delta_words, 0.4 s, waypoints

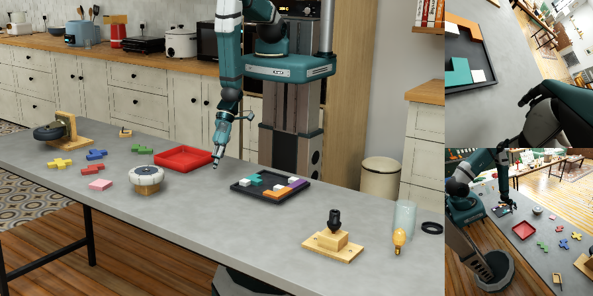R -17 630 1698, -17 98 14, -25 10 -96, 48, tips 15 4 125, 16 90 126, 6 44 74. Base. Camera 1561, 0 33 95, 100 1 0

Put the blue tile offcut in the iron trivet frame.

R left 141 away 48 cw 16 tipleft 2 close 1t500500500i500500500m500500500 B500500500
